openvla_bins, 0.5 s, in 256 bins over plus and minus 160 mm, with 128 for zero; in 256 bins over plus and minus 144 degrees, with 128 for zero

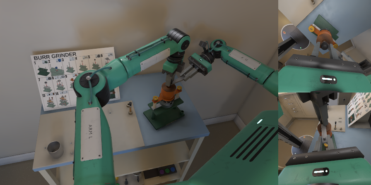R 215 -75 922, -77 64 1, -51 -63 59, 17. L 141 -54 881, -3 69 72, 53 -60 60, 32. Base. Camera 841, 3 -70 -71

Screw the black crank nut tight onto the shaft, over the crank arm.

128 128 128 128 128 128 0 128 128 128 129 91 90 73 128 128 128
